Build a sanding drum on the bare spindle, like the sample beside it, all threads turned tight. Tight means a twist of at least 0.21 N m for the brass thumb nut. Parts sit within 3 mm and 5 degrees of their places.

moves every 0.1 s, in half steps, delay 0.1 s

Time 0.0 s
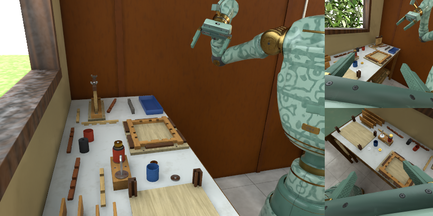C521 R542533497456573447412479543110e574551569 L595551393427507568568510573110e690592373

hold
B502498501
B506493503
B511487506
B517481509
B523475512
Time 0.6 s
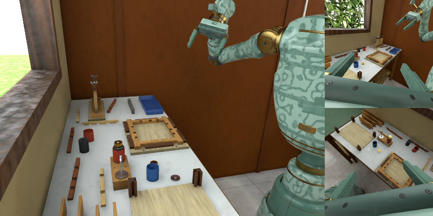C521 R537533496457573446412479542110e570551569 L591551394426507567567510573110e687592374

B527471514
B529468515
B531466516
B532464517
B532465517
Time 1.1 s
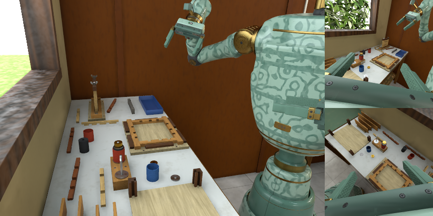C521 R512533494460573444410479537110e543551568 L573551394422507562563510577110e670592379

R500500500 L500500500 B530467516
B527470515
B524474513
B519479510
B514484507
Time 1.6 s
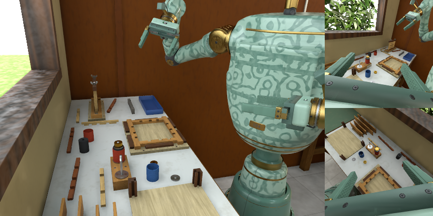C521 R489533490463573442408479532110e514551565 L555551394419507558558510580110e653592385

B508490504
hold
hold
hold
hold
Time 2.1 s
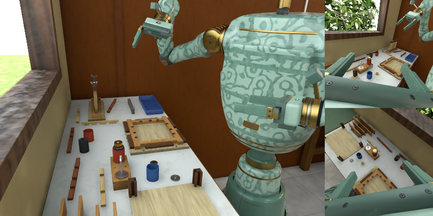C521 R485533489464573441407479531110e507551565 L551551394418507557558510581110e648592386

hold
hold
R501498498
R498500495499502497500
R491502490496502494500
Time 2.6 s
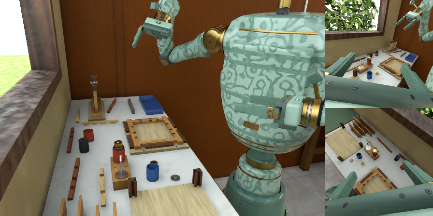C521 R484533489464573441407479531110e507550565 L551551394418507557558510581110e648592386

R486504486495502492500e492504488
R481504482495504490500e485504484
R479506477494506487500e485502484
R476510474493508485500e487502484
R471514470494508483500e484502481
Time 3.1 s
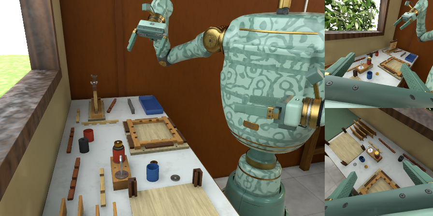C521 R479534483469573439407491536110e504551562 L551551394418507557558510581110e648592386

R466516464494510481500e477502475
R464520459495512479500e476500474
R462526458497512480500e477498475
R462532458499514480500e478498473
R461536456501516481500e477496470
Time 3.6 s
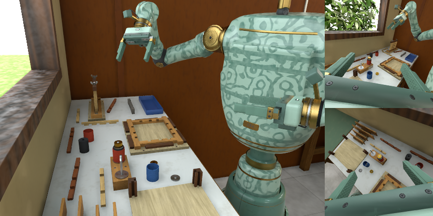C521 R469541473478576439411510545110e498551555 L551551394418507557558510581110e648592386

R459540455503518480500e476492472
R457544456505520481500e476490472
R457550461506522483500e478488473
R457554467509522486500e480486473
R455556473510524489500e481484476
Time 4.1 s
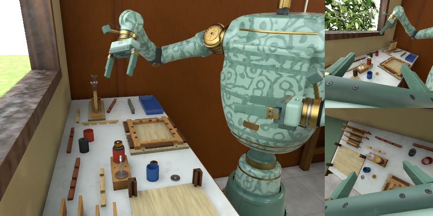C521 R458554461482583447424522561110e492548547 L551551394418507557558510581110e648592386

R454556481512526492500e482482479
R455556490513526494500e484480479
R455554496514526497500e485480482
R454552504513524499500e487478484
R453548510515524501500e490480488
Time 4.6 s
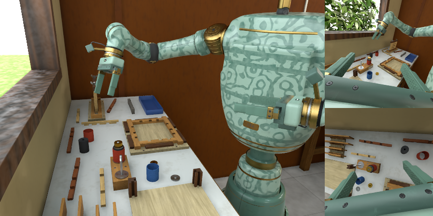C521 R445569457477590463442518580110e487543541 L551551394418507557558510581110e648592386

R455544518514524503500e490480488
R458538521514522503500e491478490
R461532524511520504500e494482493
R465526525509518505500e496486494
R469522525509516505500e496488494
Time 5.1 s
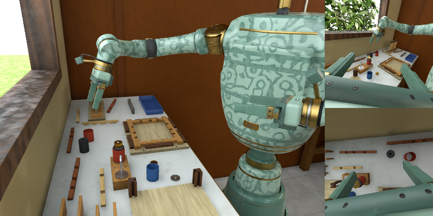C521 R433580462469593479460507591110e484537537 L551551393418507557558510581110e648592386

R472516524509512505500e497490497
R479512518507510505500e497490497
R486506514
R493502508502504501500
hold
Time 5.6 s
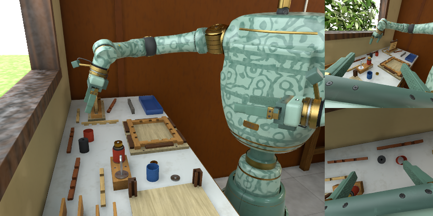C521 R427584467465593488469501595110e483535536 L551551393418507557558510581110e648591386

R500500500
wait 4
R502498501
hold
R502498501
hold
hold
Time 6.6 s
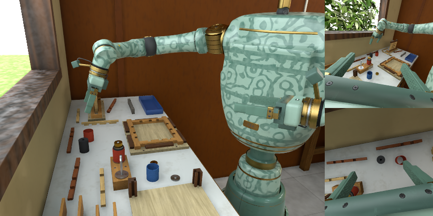C521 R427584468465593488469500595110e483535536 L551551394418507557558510581110e648591386

R498518499500500500460
R494542498500500500460
R491560497499500502460
R488570498501500503484
R488570498
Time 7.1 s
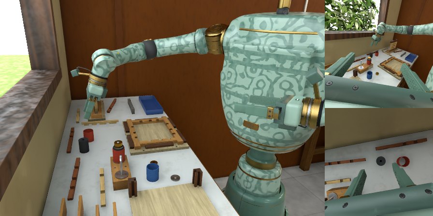C521 R425594467464593488469500595055e483538535 L551551394418507557558510581110e648591386

R489564496
R489554496
R490540498
R496520499
R500504500
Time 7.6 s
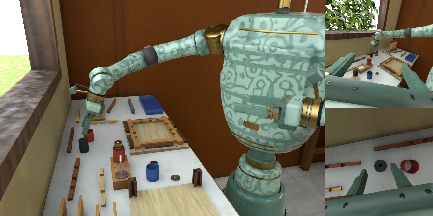C521 R422609466464593489469499595056e484545530 L551551394418507557558510581110e648591386

hold
hold
R494520500
R489540500498500499500
R489546500
R489542500
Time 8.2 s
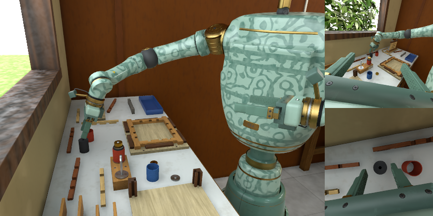C521 R421614466464593489469500595056e484548528 L551551394418507557558510581110e648591386

R491542497
R491538497
R494530498
R496520499
R497510501
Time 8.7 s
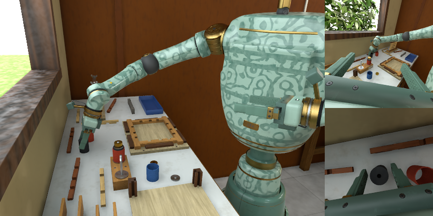C521 R418625465464593488469500595056e485553523 L551551393418507557558510581110e648591386

hold
hold
hold
R500498500500500500460
R500500500500500500460
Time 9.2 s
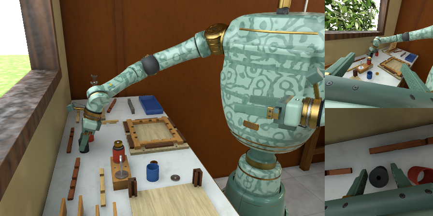C521 R418626466464593488469500595055e485554522 L551551394418507557558510581110e648591386

R500500500500500500460
R500500500500500500490
R500486500500500500490
R500460500500498500490
R507432494500496500500
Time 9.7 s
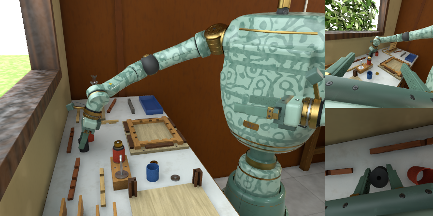C521 R418624465464593488469500595036e485553522 L551551394418507557558510581110e648592386

R518414485500494500500
R531416473500490500500
R547432460501486498500
R560452448501482498500
R570466438500478500500
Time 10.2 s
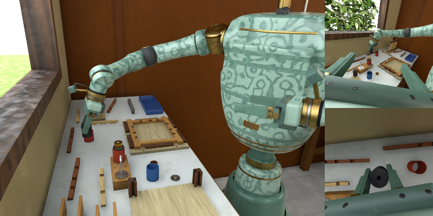C521 R426605458465593485461500592036e483545528 L551551394418507557558510581110e648591386

R576472434498476499500
R576474432499478497500
R577474430501480498500
R579476431500482500500
R576476432500482500500
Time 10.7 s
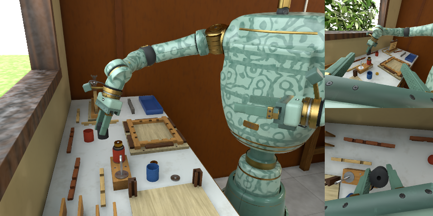C521 R447597440469593478443500582036e482543523 L551551394418507557558510581110e648592386

R575476436500480500500
R570478438500478500500
R565484445500480500500
R555492454498484499500
R541506464
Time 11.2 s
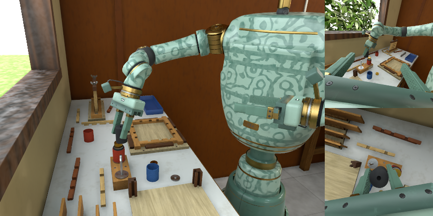C521 R466592423473593473429500570036e481543511 L551551393418507557558510581110e648591386

R527510478
R512506492
hold
hold
hold
hold
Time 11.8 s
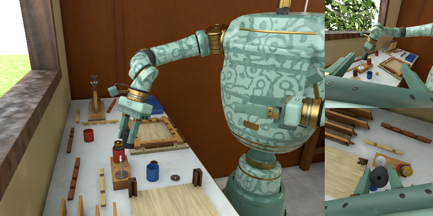C521 R471594419474592472427501569036e481545507 L551551394418507557558510581110e648591386

R486506486503498499500
R472512472
R474516471
R484516481
R492514493
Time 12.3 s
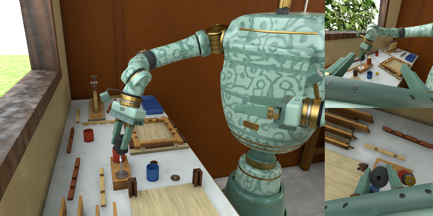C521 R466597414475593473427500568036e482546502 L551551393418507557558510581110e648591386

R499510497
R500506500
R500506500
R502506501
R502506501
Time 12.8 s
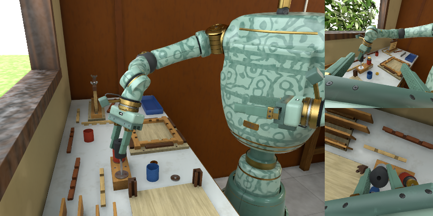C521 R465600414475593473427500568036e483547501 L551551393418507557558510581110e648591386

hold
hold
hold
R501520503
R499542502
R500552500
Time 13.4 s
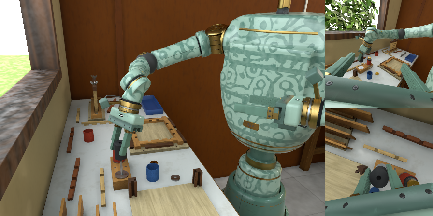C521 R465602414475593473427500568036e483549501 L551551394418507557558510581110e648591386

R502552501
R502546501
R502534501
R500522500
R501516503
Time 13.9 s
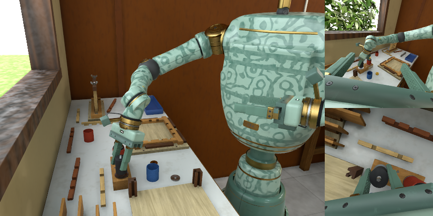C521 R465615414475593473427500568036e486555500 L551551394418507557558510581110e648591386

R502508501
hold
hold
R500502500500500500524
hold
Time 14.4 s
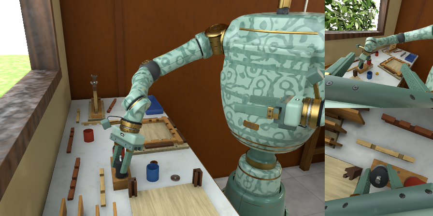C521 R465617414475593473427500568036e486556500 L551551394418507557558510581110e648591386

hold
hold
R502494501
R502470501500502500500
R498442506500504500500
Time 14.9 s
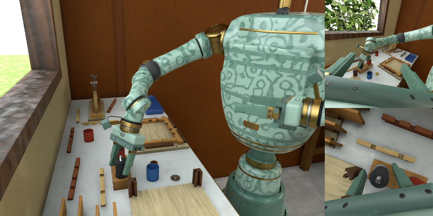C521 R465617414475593473427500568060e486556500 L551551394418507557558510581110e648592386

R487424523500506500500
R477422540501508498500
R467446556503516499500
R460480566502524501500
R453502581500526500500
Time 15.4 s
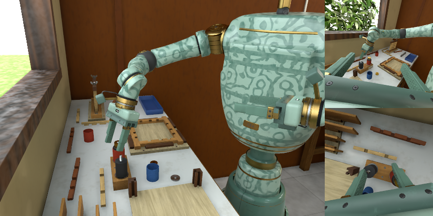C521 R459600423472593476435500576060e482547507 L551551394418507557558510581110e648591386

R449512592500524500500
R445516597500524500500
R445516597500522500500
R445516597500522500500
R445514597500522500500
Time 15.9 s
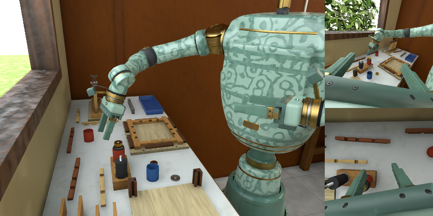C521 R445604449467593482453500588060e483545525 L551551394418507557558510581110e648592386

R445516597502522501500
R448516596502522501500
R449514592500524500500
R452514584500526500500
R456514578500522500500
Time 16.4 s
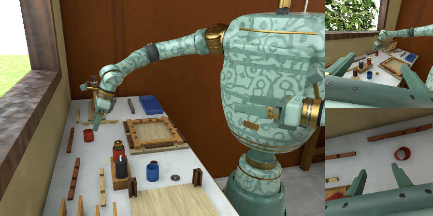C521 R430608474464593490474500597060e486543539 L551551394418507557558510581110e648591386

R460516568502518501500
R465522553502512501500
R471524538
R484516520
R496506505
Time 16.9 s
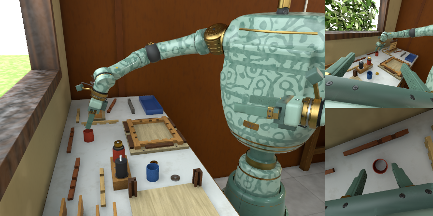C521 R420614489464593495485500599060e488543543 L551551394418507557558510581110e648591386

R500500500
hold
hold
R494520498e497504490
R491542497497502501500
R489550496
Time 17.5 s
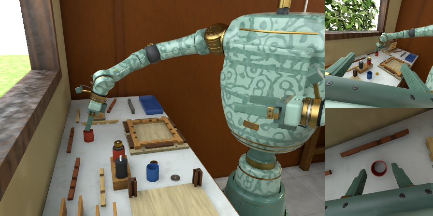C521 R419617489463593495485500599060e487543542 L551551394418507557558510581110e648592386

R488546498
R491536497
R494526498
R497514501
hold
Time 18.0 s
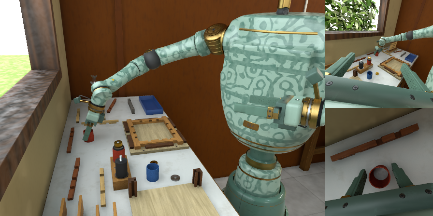C521 R416627488463593494486500599060e487549536 L551551394418507557558510581110e648592386

hold
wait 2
R500498500500500500494
hold
R500498500500500500494
hold
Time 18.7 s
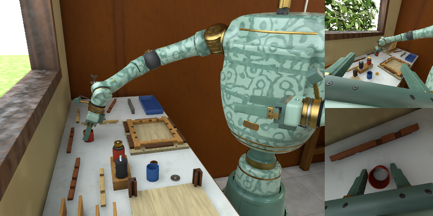C521 R416628489463593494486500599054e487550536 L551551394418507557558510581110e648592386

R502500501500500500494
hold
R500500500500500500494
hold
R500494500500500500494
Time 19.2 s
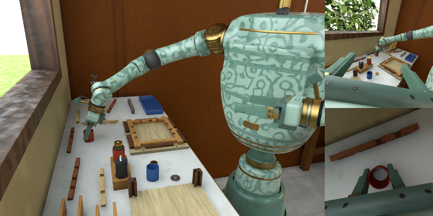C521 R416628489463593494486500599041e487550536 L551551394418507557558510581110e648592386

R503472499500498500500
R504448495500496500500
R516430480500496500500
R528424465500494500500
R536438456500488500500
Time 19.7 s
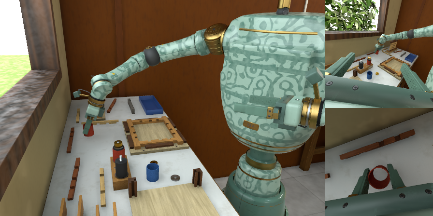C521 R418618486463593494484500599040e487545539 L551551394418507557558510581110e648592386

R540456449498482499500
R548468439497478501500
R555474431499476502500
R560476424500478500500
R561476422500480500500
